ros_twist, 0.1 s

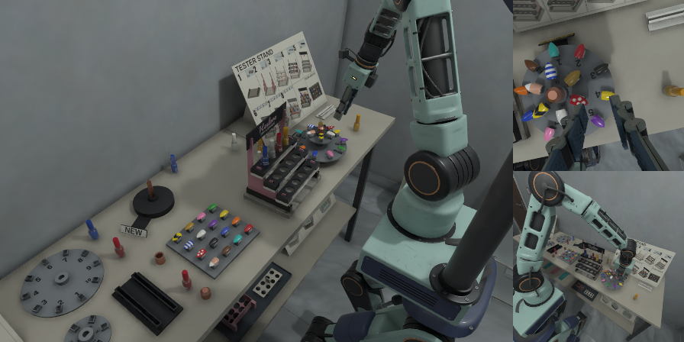R 399 -328 151, 24 1 -97, 2 -100 -1, 33. Base. Camera -21 687 796, 46 -60 -65, -79 -61 0

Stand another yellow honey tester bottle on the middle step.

twist: {linear: {x: -0.033, y: -0.216, z: -0.075}, angular: {x: 0.02, y: 0.05, z: -0.02}}
gripper: {position: 0.033}
cmd_vel: {linear: {x: 0.000, y: 0.000}, angular: {z: 0.00}}
